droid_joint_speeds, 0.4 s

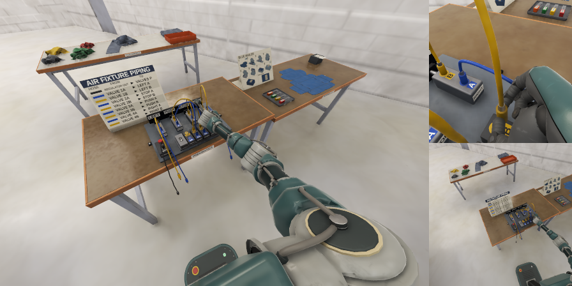R joints 48 21 -43 52 -1 -56 115, 778 -261 954, 56 20 -80, 33 -95 0, 2, tips 18 34 106, 18 58 109, 7 44 66, -10 40 59, -20 36 57. Torso joints 846. Base. Head -23 50. Camera 125 -34 1562, 58 -24 -77, -39 -92 0

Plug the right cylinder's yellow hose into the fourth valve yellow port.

[0.00, -0.01, 0.00, -0.02, 0.00, 0.01, 0.00, 1.00, 0.000, 0.000, 0.000, 0.000, 0.000, 0.000, 0.000, 0.000, 0.000, 0.000, 0.000, 0.000, 0.000, 0.000, 0.000, 0.000, 0.000, 0.000, 0.000, 0.00, 0.00]
